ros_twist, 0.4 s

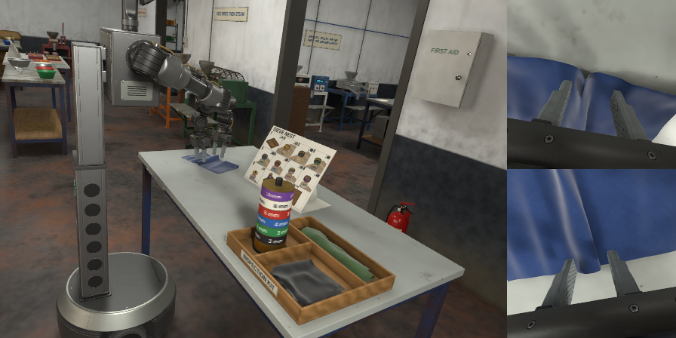R 427 102 39, 13 5 -99, 38 -92 0, 41. L 547 154 39, -14 -6 -99, 38 -92 0, 51. Base. Camera -227 -1581 654, 47 81 -34, 88 -46 12

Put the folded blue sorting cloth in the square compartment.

right_twist: {linear: {x: -0.010, y: 0.011, z: -0.019}, angular: {x: 0.00, y: 0.00, z: 0.00}}
right_gripper: {position: 0.053}
left_twist: {linear: {x: 0.001, y: 0.003, z: -0.019}, angular: {x: 0.00, y: 0.00, z: 0.00}}
left_gripper: {position: 0.054}
cmd_vel: {linear: {x: 0.000, y: 0.000}, angular: {z: 0.000}}
